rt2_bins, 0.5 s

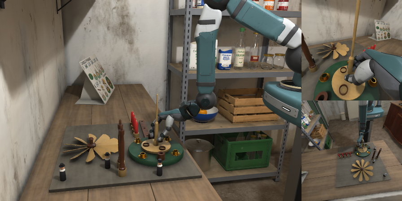R 526 -109 84, 49 31 -82, 59 -80 4, 19, tips 15 29 124, 23 63 126, 6 64 125. Camera 608 848 521, -6 -96 -29, -100 5 2

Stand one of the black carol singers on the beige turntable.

0 114 119 150 128 129 121 165 128 123 128 128 134 128 128 134 128
